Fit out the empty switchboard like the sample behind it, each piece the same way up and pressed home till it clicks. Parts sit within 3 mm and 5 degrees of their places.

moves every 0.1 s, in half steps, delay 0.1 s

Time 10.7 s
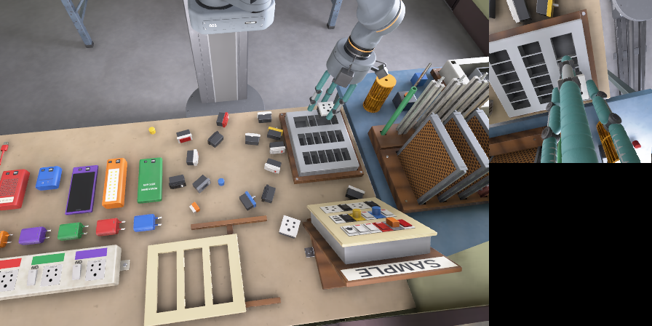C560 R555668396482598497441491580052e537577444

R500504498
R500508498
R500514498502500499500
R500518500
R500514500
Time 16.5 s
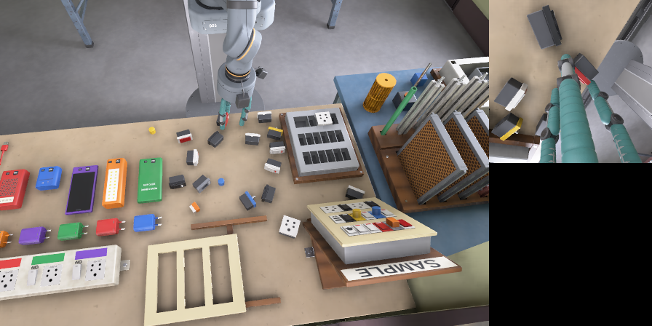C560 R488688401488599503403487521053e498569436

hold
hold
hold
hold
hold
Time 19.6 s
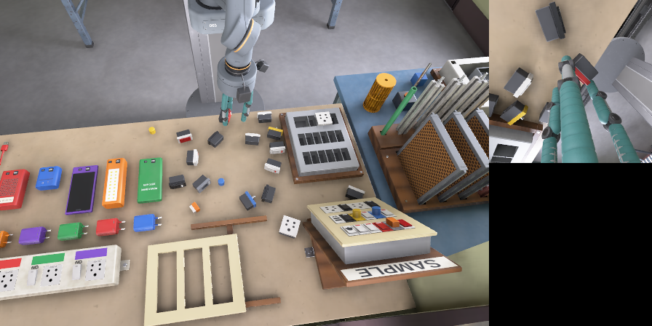C560 R493680399497600504402497519052e496566439

R597466450506488442500
R606464446504486435500
R611466443500488432500
R611468441499490430500
R611468441497490429500
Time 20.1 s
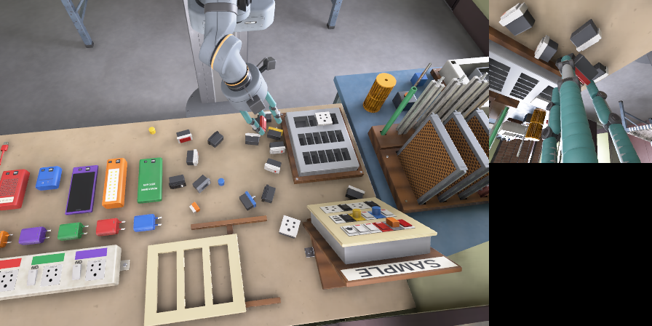C560 R520672385549586510413549509052e487573425

R610470441495492431500
R610476441495494431500
R610482441495494431500
R605486442492496432500
R586490451494500443500
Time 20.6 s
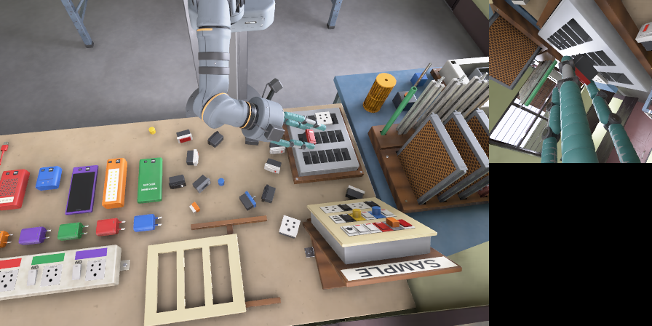C560 R550666369590542514458591500052e484598405

R563492464494502457500
R533494482496502474500
R512498493
R500500498
hold
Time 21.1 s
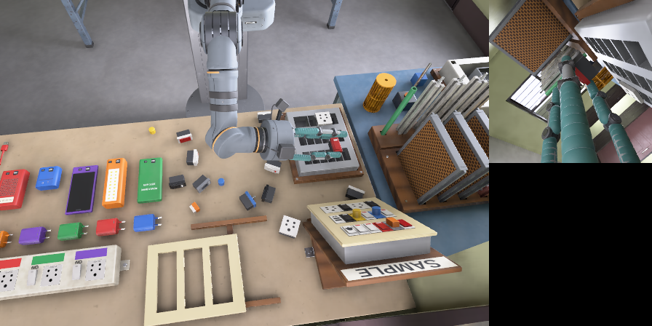C560 R558664364597523512477597497052e486610401

hold
hold
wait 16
R502504500
R502508500502500500500
R502520500
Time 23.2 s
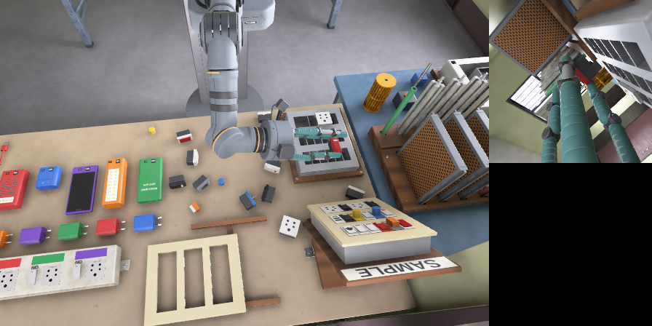C560 R558665364597523512477597498052e487611400

R500528500
R500520498
hold
hold
R500500502
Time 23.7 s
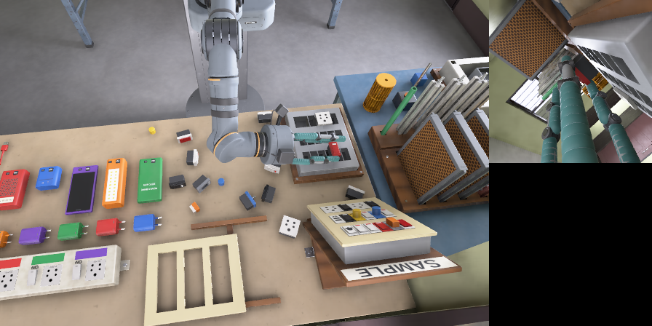C560 R559669364596523512477597498052e487614400

hold
hold
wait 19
R500504500
R498508500
R498510501
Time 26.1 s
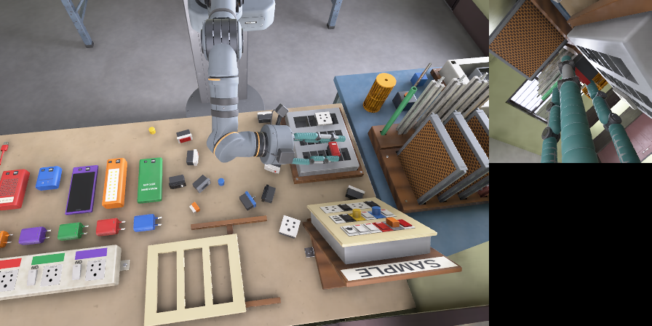C560 R558670364596523512477597498052e486615399

R498510501
R500512500
R500510500
R502508500
R502508499
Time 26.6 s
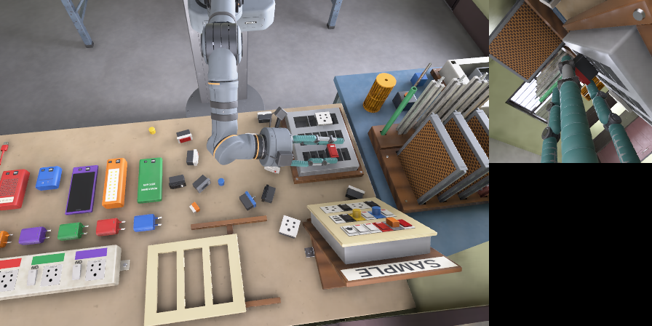C560 R558673364596523512477597498052e486617399

R502510500
R500510500
R500506500
hold
hold
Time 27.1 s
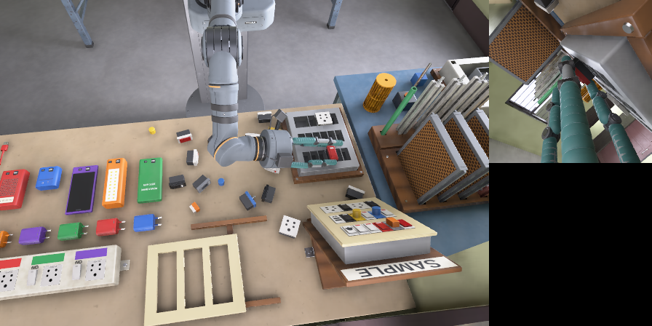C560 R558675364596523512477597498052e486618399

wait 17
R500500500500500500510
R500502500500500500507
hold
hold
hold
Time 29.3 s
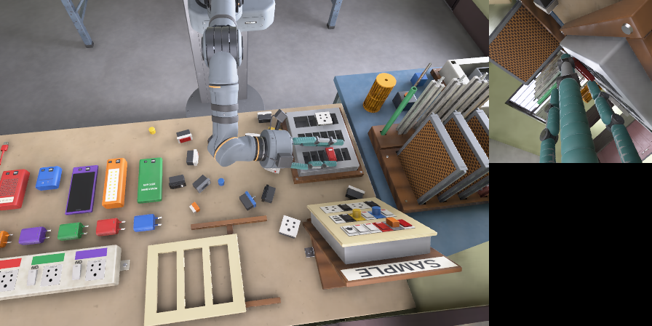C560 R558675364596523512477597498059e486618399

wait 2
R500486500
R498472501497500503507
R483478510483498512500
R464492520468494523500
R441498529452488537500
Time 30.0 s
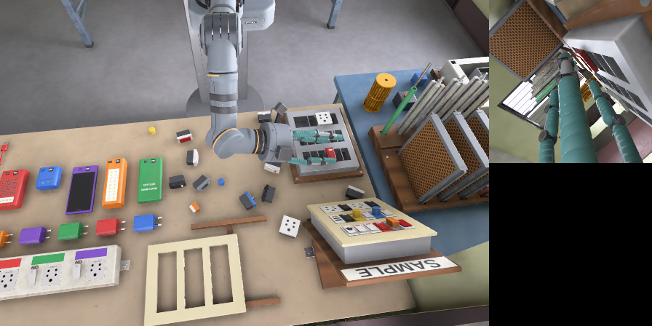C560 R555671366594533510468594486066e486606402

R429500536441480547500e505382563
R424502541439472553500
R424506541443466556500
R419512537446462559500
R417516537450456560500
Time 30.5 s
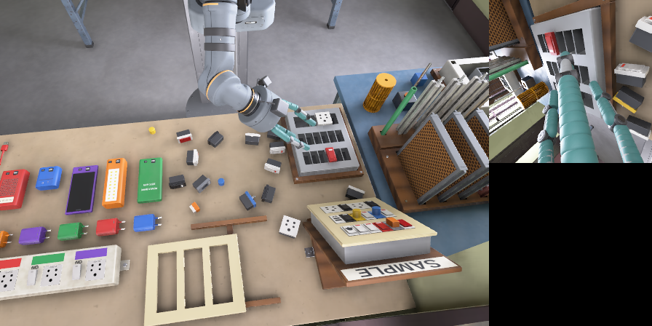C560 R534672377565576500444548433066e489578421

R419518537458452560500
R419520537464450561500
R416520539470448565500
R421518538476448564500
R433516529485456554500
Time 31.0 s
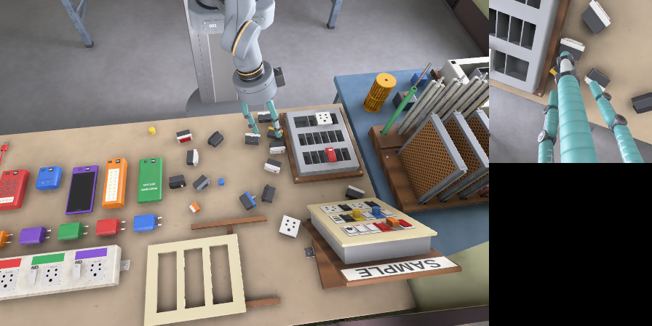C560 R512677388517598490472495404066e498566439

R450516520492466541500
R470510511496480526500
hold
hold
hold
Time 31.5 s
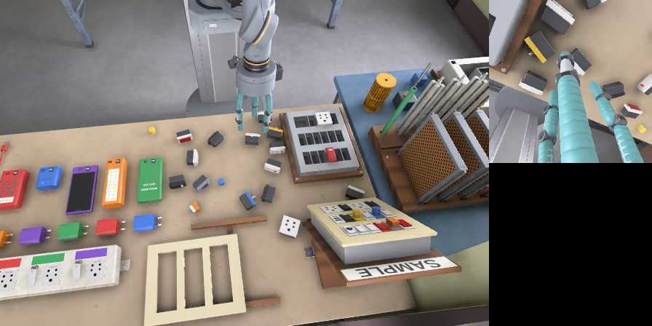C560 R505679390499599487489487401066e502565443

R500516498
R501530496502502500500
R500538498
R500536498
R500524500
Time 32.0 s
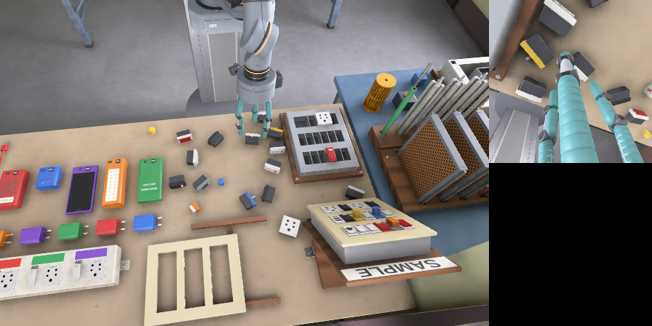C560 R505686390499599488489488401066e503568437

R500512500500500500477
R500506500
hold
hold
hold
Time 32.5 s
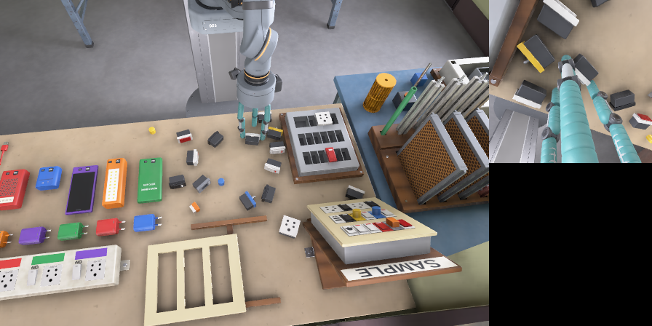C560 R505688390499599488489488401053e503569436

hold
hold
hold
hold
hold
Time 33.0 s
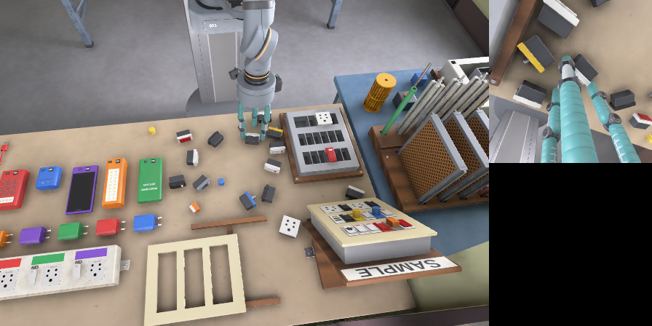C560 R505688390499599488489488401052e503569436

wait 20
R500490500
R502478499500502498500
R513472491501512486500
R527472482505526470500
R543474469514540452500
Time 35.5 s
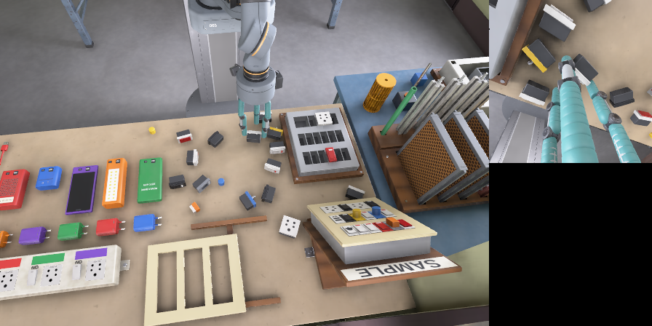C560 R508682388507599490478492403052e500567437

R553472460521548439500
R559468455527552434500
R559464455532550436500
R559466455538548437500
R557470454546546437500
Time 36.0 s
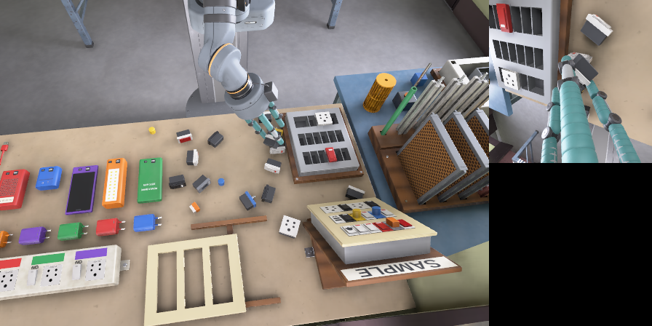C560 R523674377557582500444539426052e485576422

R554472456552540441500
R554472456556536442500
R554476456560530443500
R552486457561524445500
R542500465554518456500
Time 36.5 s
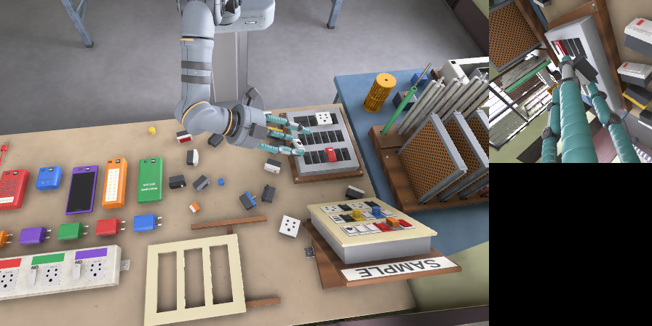C560 R538668366591540511463590478052e475602403

R531510475541512467500
R516508485523506483500
R505504495508504494500
hold
hold
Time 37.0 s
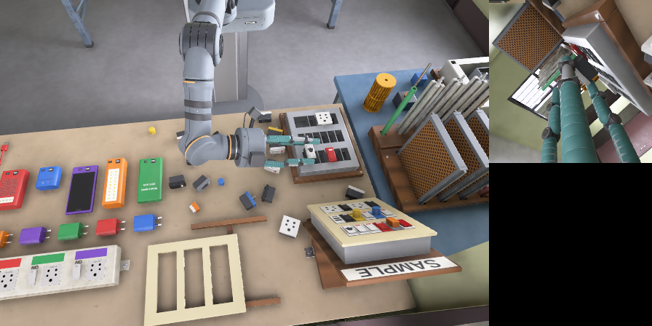C560 R542669362597522512478597498052e475615399

hold
hold
hold
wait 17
R500504500
R500508500
